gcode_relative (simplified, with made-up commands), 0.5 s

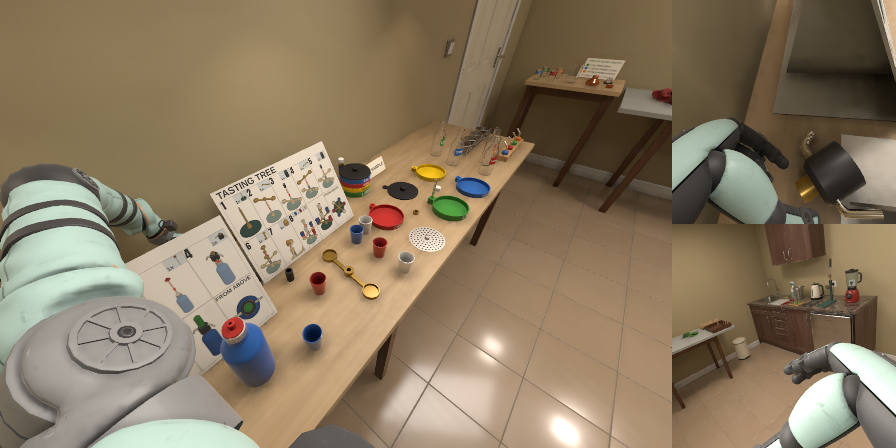R 501 -576 618, 80 24 -56, 29 -96 1, 81, tips 13 -10 103, 18 89 104, 3 90 105. L 261 663 82, -19 -55 -82, -79 -41 46, 28, tips 13 -11 105, 12 -68 105, 5 -37 63. Base. Head 34 38. Camera 97 50 646, 61 44 -66, 56 -83 -4

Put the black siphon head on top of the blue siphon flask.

T1 G91 G1 X0.0 Y0.3 Z0.1
T2 G91 G1 X0.1 Y-1.2 Z-19.4 A0.0 B0.0 C0.0 S28.6
